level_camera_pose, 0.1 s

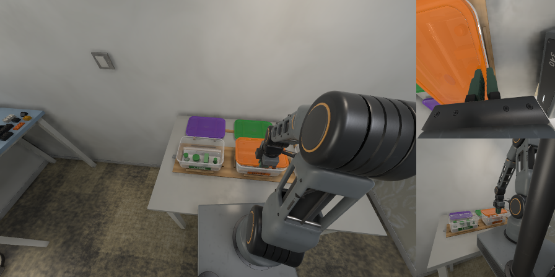R 243 601 329, 3 100 0, -11 0 -99, 9. Base. Head -2 52. Camera 724, 0 79 61, 100 0 0
R561650332503600500489500401009 B500500500 E500500

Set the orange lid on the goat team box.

R561652332503600500489500401005 E499500
